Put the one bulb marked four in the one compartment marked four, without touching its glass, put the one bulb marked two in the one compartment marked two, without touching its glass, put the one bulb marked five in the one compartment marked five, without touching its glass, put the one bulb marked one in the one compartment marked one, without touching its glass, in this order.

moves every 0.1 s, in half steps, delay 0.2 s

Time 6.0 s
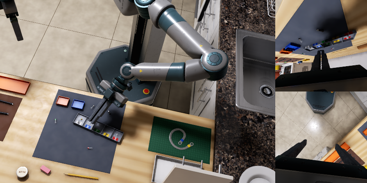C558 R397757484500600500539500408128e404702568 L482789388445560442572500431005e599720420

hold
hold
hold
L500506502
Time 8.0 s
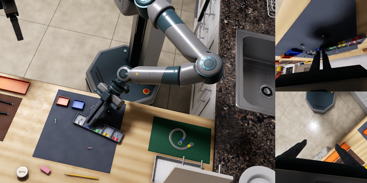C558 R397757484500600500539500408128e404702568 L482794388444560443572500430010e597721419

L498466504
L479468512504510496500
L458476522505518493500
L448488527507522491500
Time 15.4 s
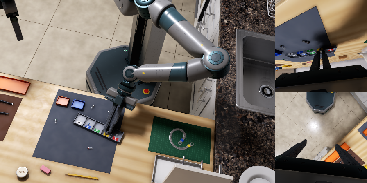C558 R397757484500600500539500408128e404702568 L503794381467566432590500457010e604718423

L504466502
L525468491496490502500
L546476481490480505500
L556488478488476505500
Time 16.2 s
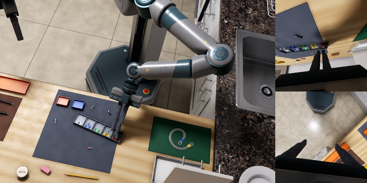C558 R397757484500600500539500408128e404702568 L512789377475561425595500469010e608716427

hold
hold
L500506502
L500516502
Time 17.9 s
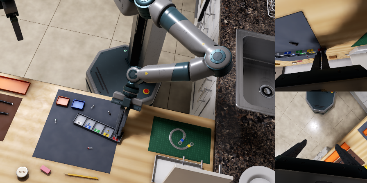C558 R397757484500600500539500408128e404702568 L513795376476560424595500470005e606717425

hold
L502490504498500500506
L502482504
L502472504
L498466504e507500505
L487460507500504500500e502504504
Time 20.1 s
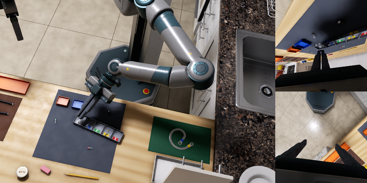C558 R397757484500600500539500408128e404702568 L472789393444560443572500430005e589724414

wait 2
L500506502
L500516504
L500524504
L500524502
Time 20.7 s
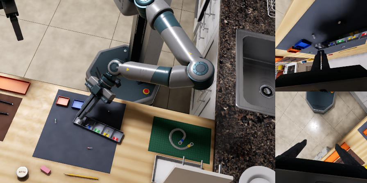C558 R397757484500600500539500408128e404702568 L472790393444560443572500430005e588725414

L500516502
L500510502
hold
L500502504500500500510
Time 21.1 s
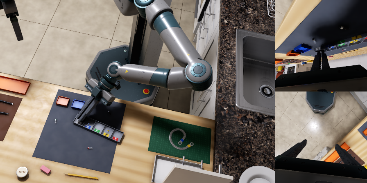C558 R397757484500600500539500408128e404702568 L472794393444560443572500430005e587725413

L500498504500500500505
hold
hold
hold
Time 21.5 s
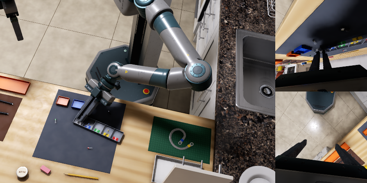C558 R397757484500600500539500408128e404702568 L472795393444560443572500431010e587726413

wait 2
L502490502
L502484502
L502472502
L502466502500502500500
L504466496500506498500
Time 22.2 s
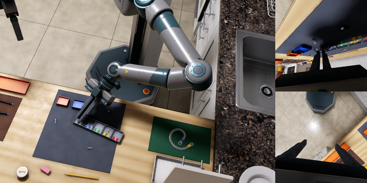C558 R397757484500600500539500408128e404702568 L472793393444560443572500430010e588725414

L505472487504512496500
L509476473505520493500
L512480463509528491500e545478526
L515484452509534487500
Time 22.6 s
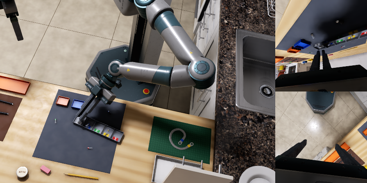C558 R397757484500600500539500408128e404702568 L472788391443562446569500427010e592722416

L517486448511540485500
L517490446509540485500e507458509
L517492446509540487500e490456501
L515496450507538487500e479460494
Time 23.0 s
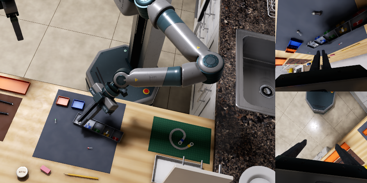C558 R397757484500600500539500408128e404702568 L475786381439570464550500413010e598717420

L515498450505538485500e473484487
L515500450504538483500
L515504450504540483500
L515508452504540483500
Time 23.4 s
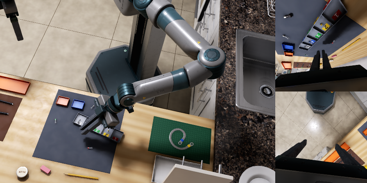C558 R397757484500600500539500408128e404702568 L478786372439577481530499404010e594712418

L514512458503536486500
L511514469501530488500
L508514479499522492500
L507512489499512494500
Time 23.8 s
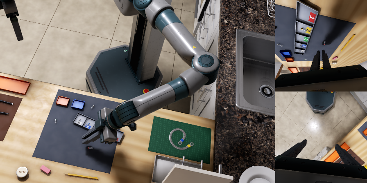C558 R397757484500600500539500408128e404702568 L480788364443582494510500401010e588719414

hold
L502502500
L502500502500500500500
hold
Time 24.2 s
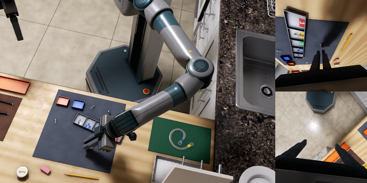C558 R397757484500600500539500408128e404702569 L481790362445584499503500400010e586721413

hold
L500506502
L498514500
L498522500
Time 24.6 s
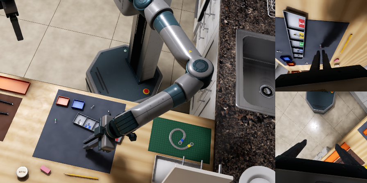C558 R397757484500600500539500408128e404702568 L481791362445584499503500400010e586721413

L498522500
L500516502
L502510504
hold
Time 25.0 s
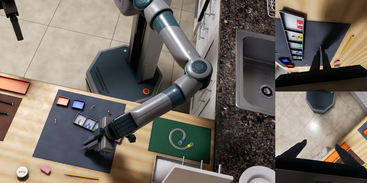C558 R397757484500600500539500408128e404702568 L480795361445584499503500400010e585722412

hold
hold
L500498502500500500490
hold
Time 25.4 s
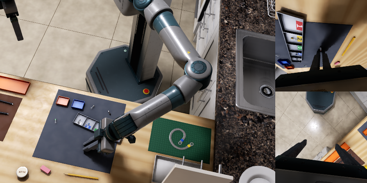C558 R397757484500600500539500408128e404702568 L481796362445584499503500400010e585722412

hold
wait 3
L500490502498500500506
L500482502
L500472502
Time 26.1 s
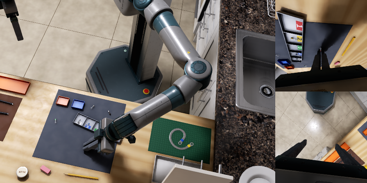C558 R397757484500600500539500408128e404702568 L481796361445584499503500400005e585722412

L504464504500502500500
L515462511500506500500
L530464519500512500500
L553468531500520500500
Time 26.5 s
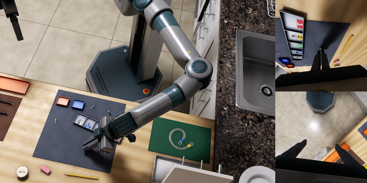C558 R397757484500600500539500408128e404702568 L481792362445584499502500400005e586721413

L574474541500528500500
L594482551500534500500
L604492558502538500500
L598500554502536500500
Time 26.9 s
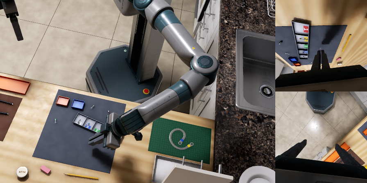C558 R397757484500600500539500408128e404702568 L492787368446584506487499401005e594715417

L583508546502532500500
L560516534500524500500
L540520522500516500500
L522514514
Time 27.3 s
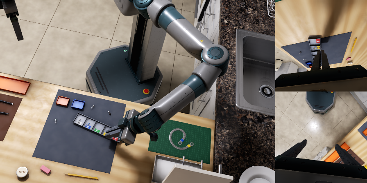C558 R397757484500600500539500408128e404702568 L506787375448584516470500405005e601711423

hold
hold
L502498504
hold
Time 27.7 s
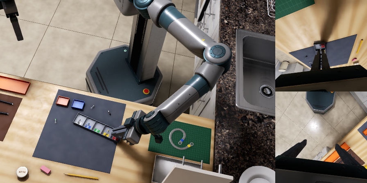C558 R397757484500600500539500408128e404702568 L510790377449584519465500406005e602711423

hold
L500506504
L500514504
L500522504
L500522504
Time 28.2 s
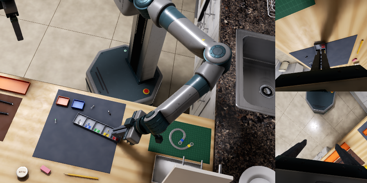C558 R397757484500600500539500408128e404702568 L510791377449584519465500406005e602711423

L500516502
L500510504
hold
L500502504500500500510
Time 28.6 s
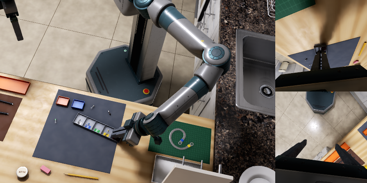C558 R397757484500600500539500408128e404702568 L510795377449584519465500406005e601712423

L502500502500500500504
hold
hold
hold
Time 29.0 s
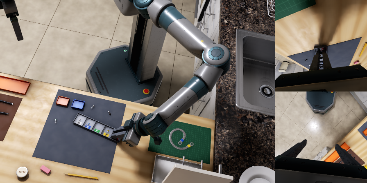C558 R397757484500600500539500408128e404702568 L510795377449584519465500406009e601712423

hold
L500490502
L500482502
L500472504
L502464504
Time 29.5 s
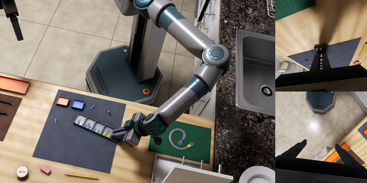C558 R397757484500600500539500408128e404702568 L510795377449584519465500406009e601712423

L509454507
L515444509500500500540
L525426514500500500540
L534408517500500500540
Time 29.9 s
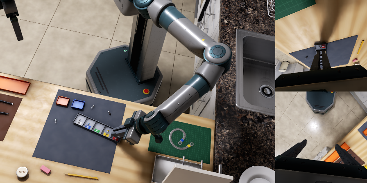C558 R397757484500600500539500408128e404702568 L511788378449584519465500406010e603710425

L540404518500500500540
L536414518500500500540
L528438515500500500540
L519460510500502500538
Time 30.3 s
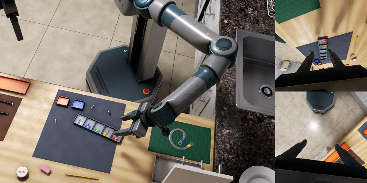C558 R397757484500600500539500408128e404702568 L516774380449584518466500406090e609705430

hold
hold
hold
L502496504
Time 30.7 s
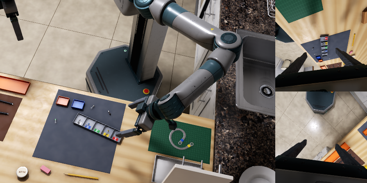C558 R397757484500600500539500408128e404702568 L519768381449584519465500406128e610704432

hold
hold
hold
hold
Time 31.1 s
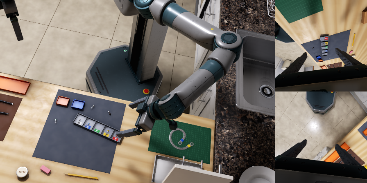C558 R397757484500600500539500408128e404702568 L519768381449584519465500406128e610703432

hold
hold
hold
hold
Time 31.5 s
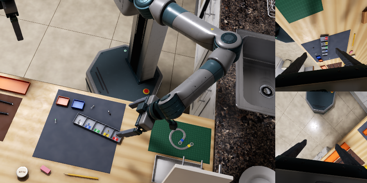C558 R397757484500600500539500408128e404702568 L519768381449584519465500406128e610703432

hold
hold
hold
hold
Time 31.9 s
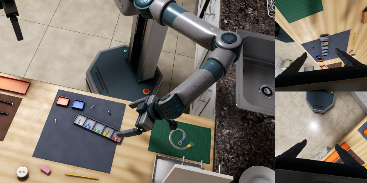C558 R397757484500600500539500408128e404702568 L519768381449584519465500406128e610703432

done
